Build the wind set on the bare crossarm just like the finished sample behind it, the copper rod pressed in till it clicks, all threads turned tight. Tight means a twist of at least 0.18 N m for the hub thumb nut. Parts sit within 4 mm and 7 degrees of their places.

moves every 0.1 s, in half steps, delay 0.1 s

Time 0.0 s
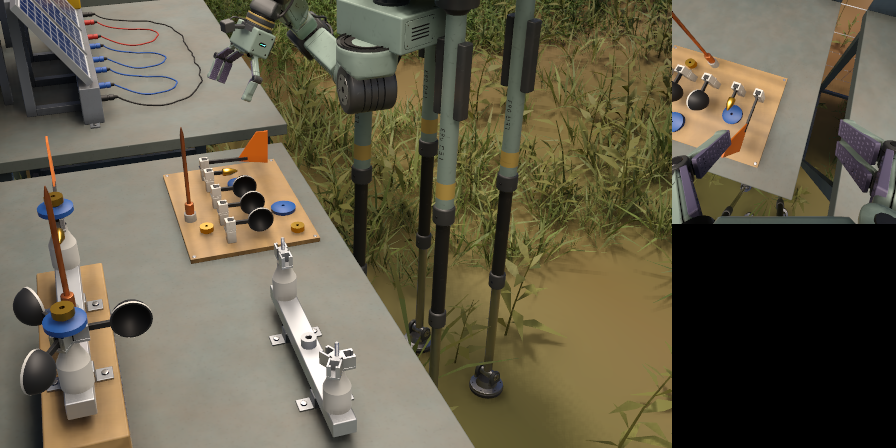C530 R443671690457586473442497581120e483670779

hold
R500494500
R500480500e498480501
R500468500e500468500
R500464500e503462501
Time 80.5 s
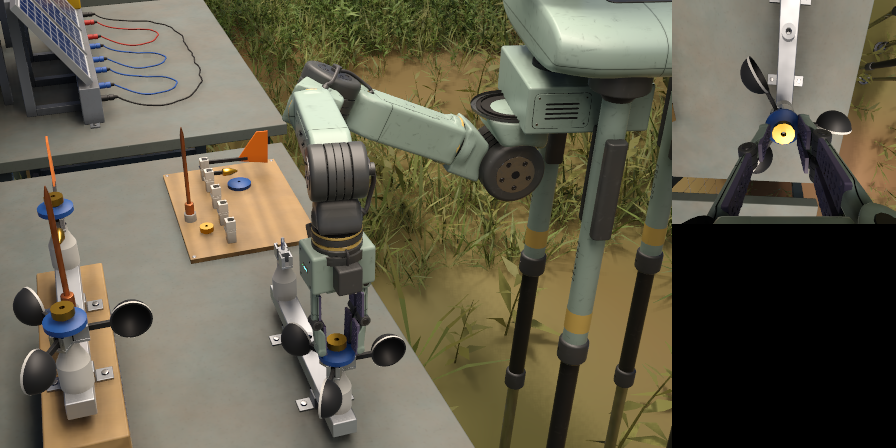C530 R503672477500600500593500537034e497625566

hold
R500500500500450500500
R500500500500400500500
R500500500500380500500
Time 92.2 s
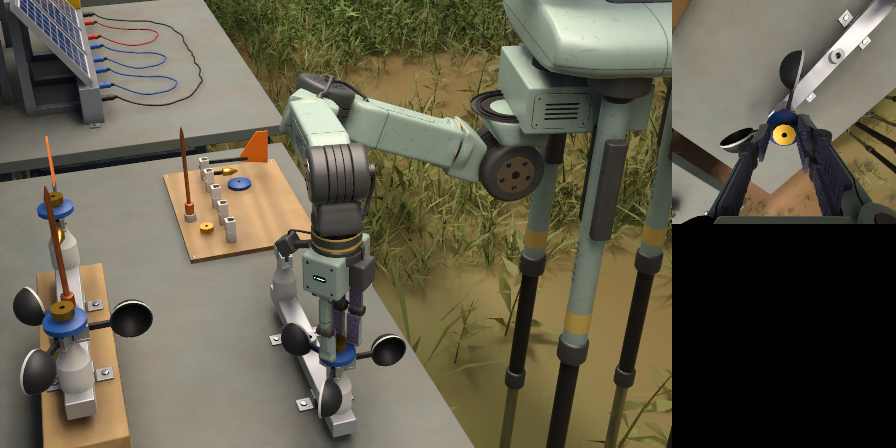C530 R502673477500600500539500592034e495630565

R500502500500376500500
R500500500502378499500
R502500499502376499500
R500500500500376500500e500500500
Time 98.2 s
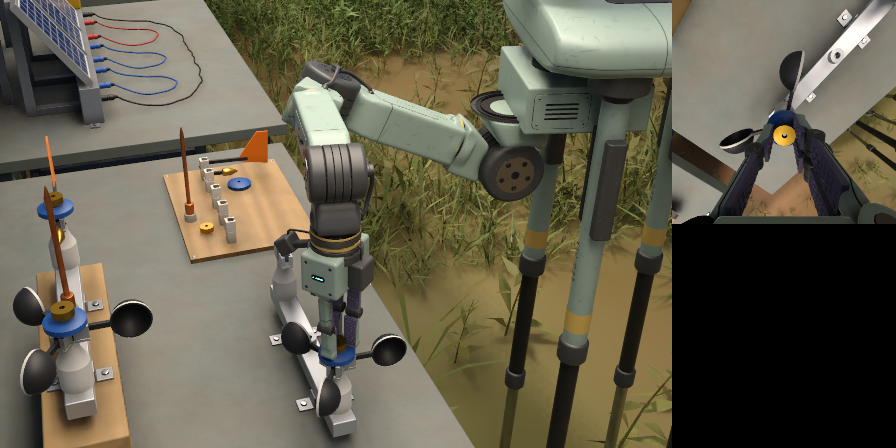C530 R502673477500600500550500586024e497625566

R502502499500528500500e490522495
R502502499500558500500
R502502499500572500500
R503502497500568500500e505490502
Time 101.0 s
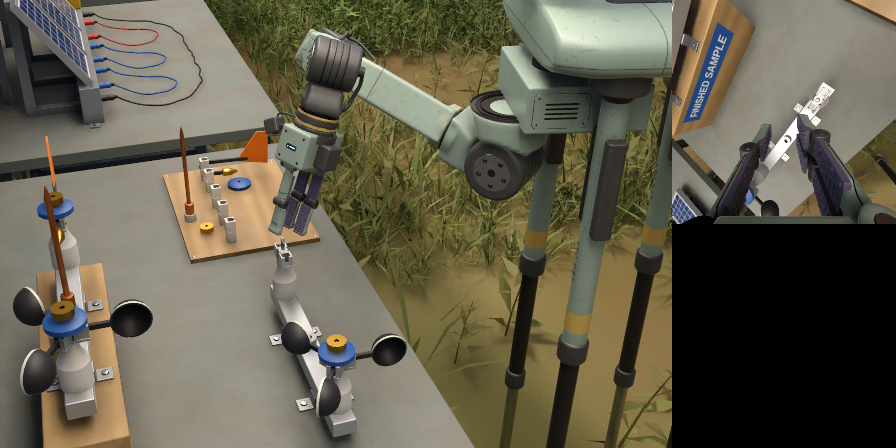C530 R482660534469593482555533577032e501632631

R462510609518480519500e545536579
R462510609521480516500e552528574
R463514611522480513500e561518571
R461514611524480508500e563512564
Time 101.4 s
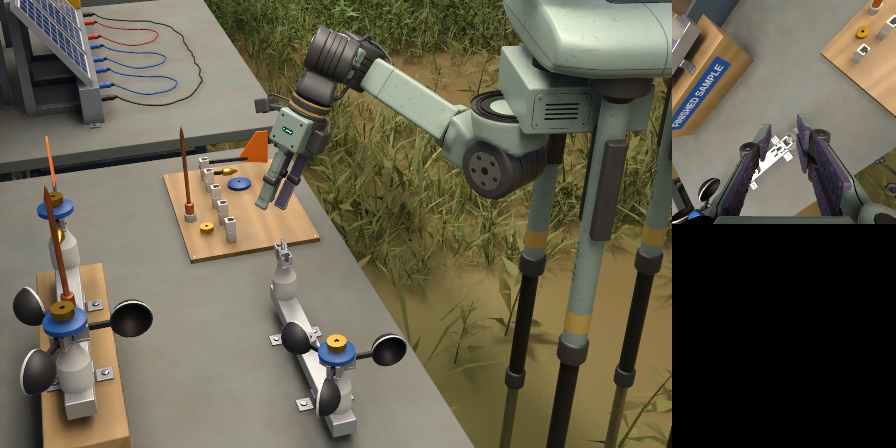C530 R474662557459590486537530588032e511640649

R463516611525480503500e572496558
R463516611526482501500e568494549
R465516610525480497500
R463518611523480493500
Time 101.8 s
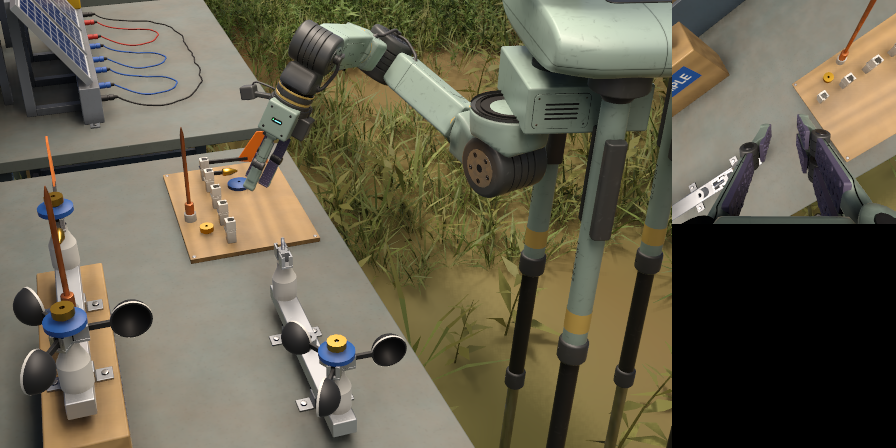C530 R467665580457590495523516596032e525641662

R463520606520480490500
R465522610517478487500e541504523
R466522607513476484500e542492520
R465522610511476485500
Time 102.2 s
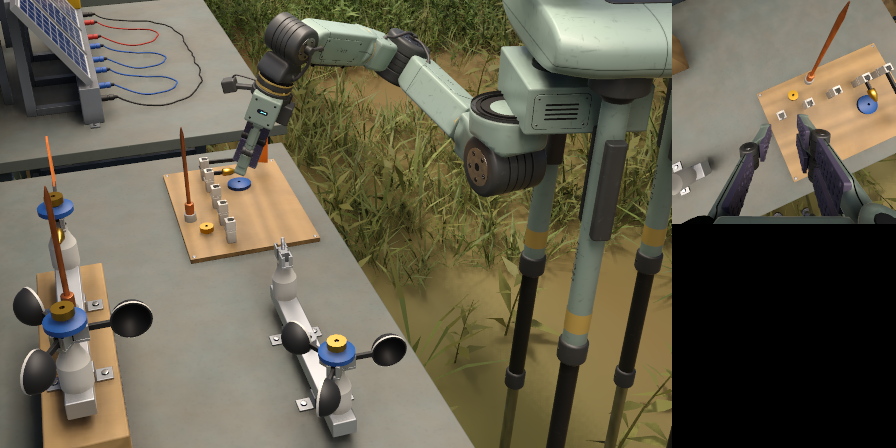C530 R459669603464593502508501600032e534644668

R465524605507476485500
R465530603502474484500
R465532605501474485500
R466534601498476488500
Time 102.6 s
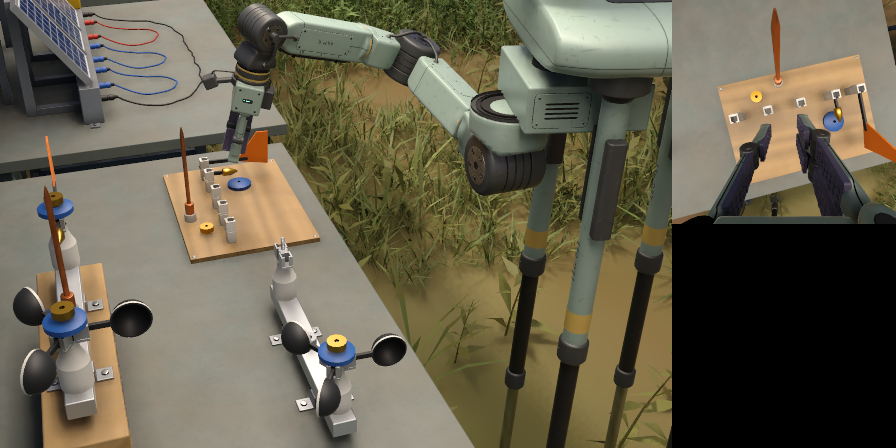C530 R451675626475597501489496599032e539647671

R466536596496476491500
R472540584498480494500
R478542566501488497500
R485540544502494499500
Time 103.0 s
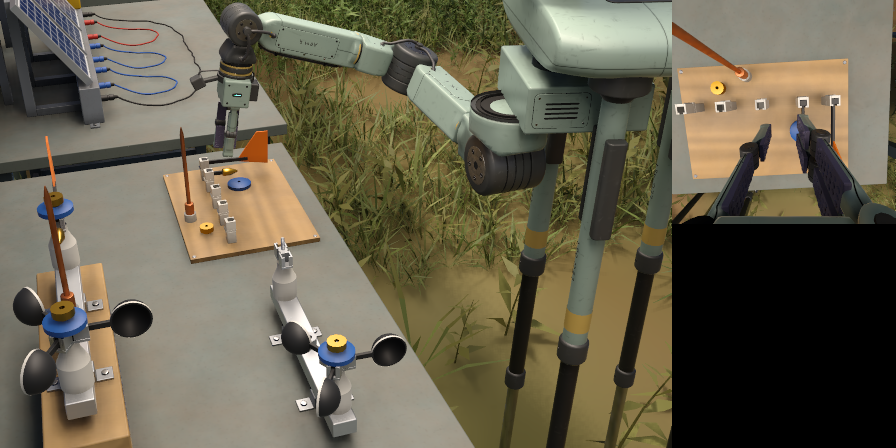C530 R445682647483598495473500596032e538652671

R490534523
R494520511500498500500
hold
hold
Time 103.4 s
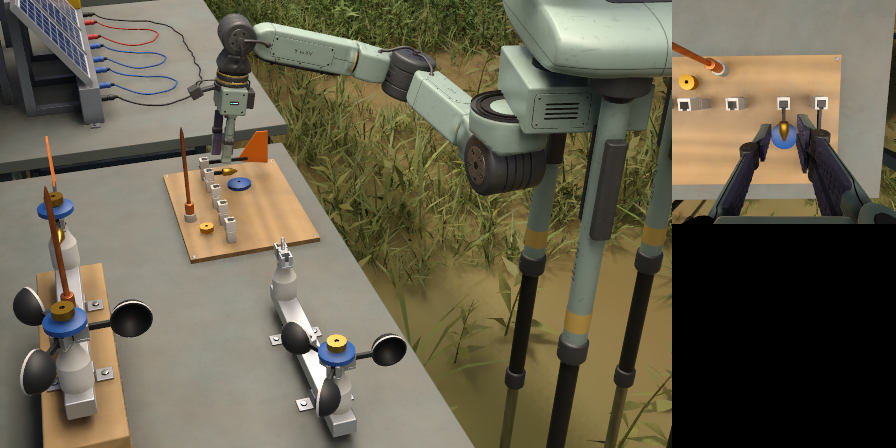C530 R442689654484599494469500595032e538656672

hold
hold
R501518497
R503536497
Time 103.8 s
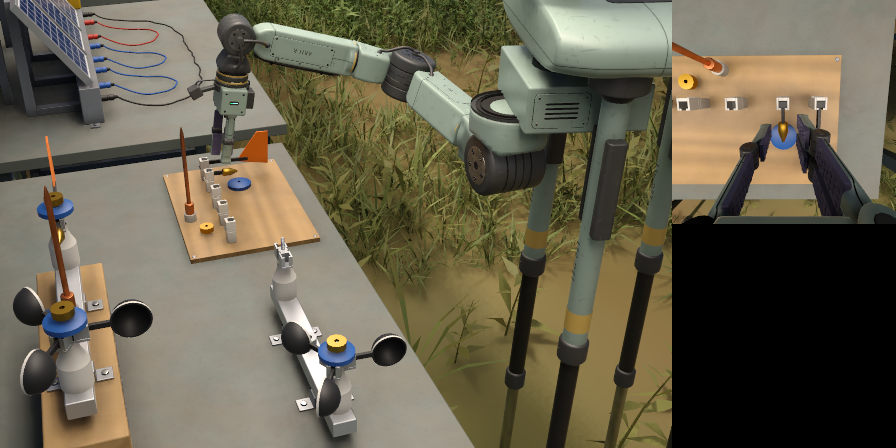C530 R442689654484599494469500595032e538656672

R502544499
R500540500
R500528500
R500518500
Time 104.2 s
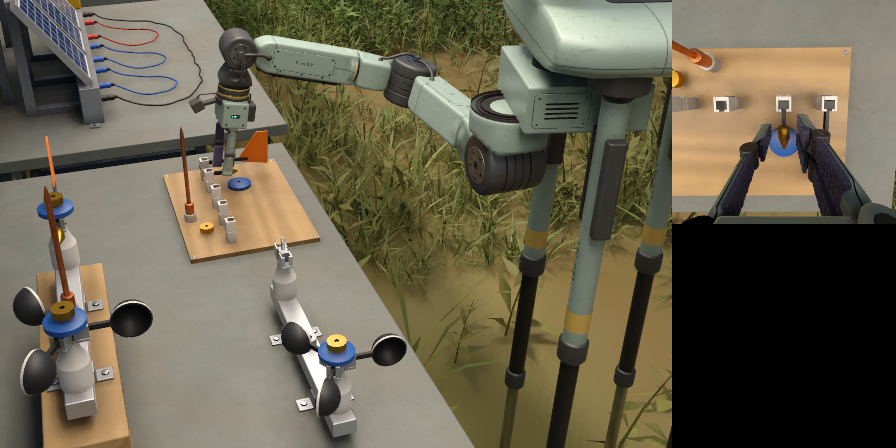C530 R443697653484599494469500595032e539660672

R500506500501500502500
hold
hold
R500500500500500500468
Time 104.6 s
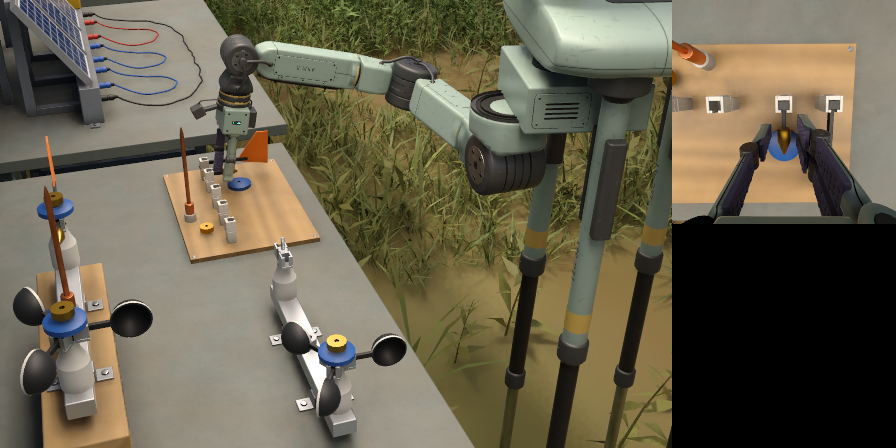C530 R443699653483598495469500595032e539661673

hold
hold
hold
hold
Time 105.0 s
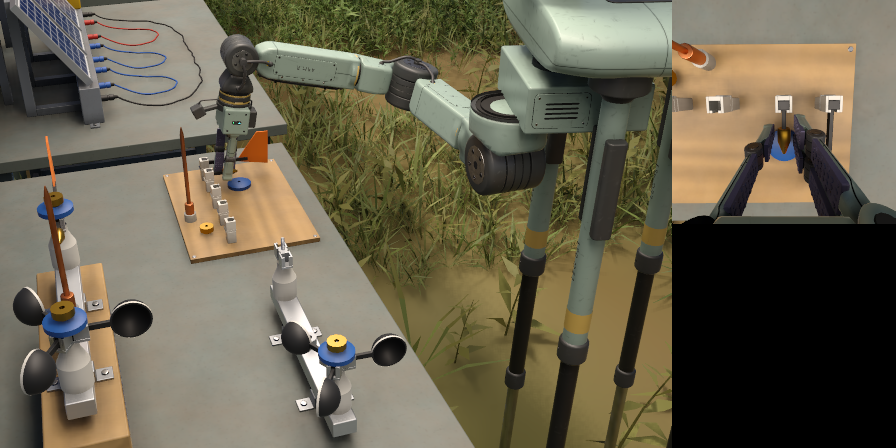C530 R443699653483598495469500595020e539661673

hold
hold
hold
hold
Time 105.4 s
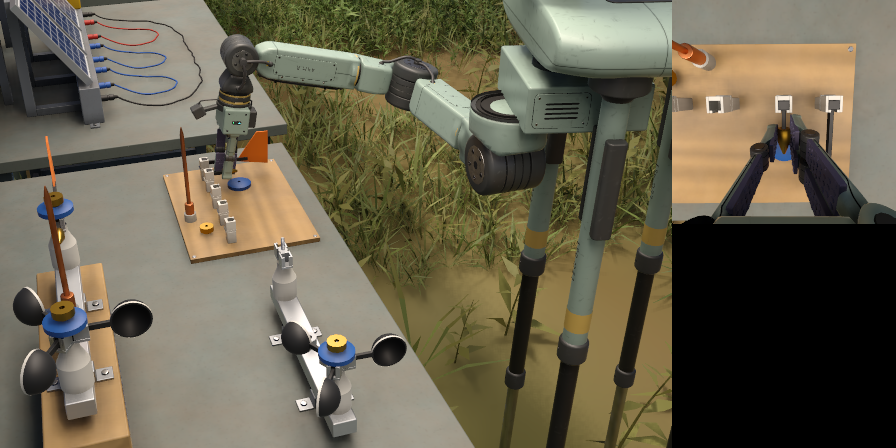C530 R443699653483598495469500595014e539661673

hold
R500494500500500496500
R500486500502500493500
R500476500502500495500
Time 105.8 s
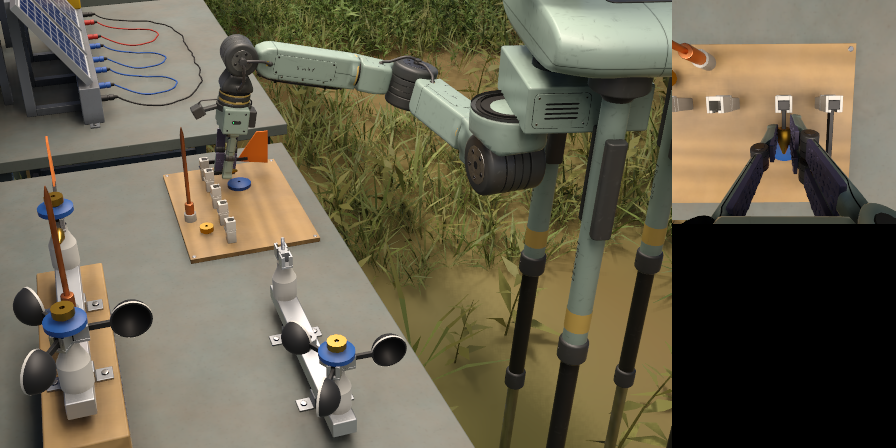C530 R443699653484599495469500595014e539661672

R500466500
R500452496
R504440488501502502500
R512434463503510503500
